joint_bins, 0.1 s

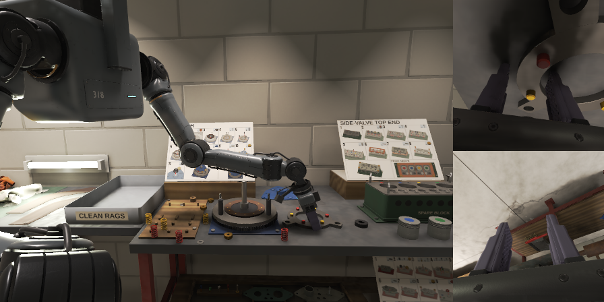R joints -1 25 12 96 25 -101 64, 392 -556 88, -7 -34 -94, 98 -19 0, 46. L joints 25 0 -1 63 8 -67 2, 643 261 10, 34 5 -94, -16 99 0, 49. Torso joints 511. Base. Camera 563 -601 419, -26 95 -18, 97 26 -2

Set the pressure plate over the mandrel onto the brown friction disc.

128 128 128 128 128 128 128 126 128 128 128 128 128 129 128 23 128 128 128 128
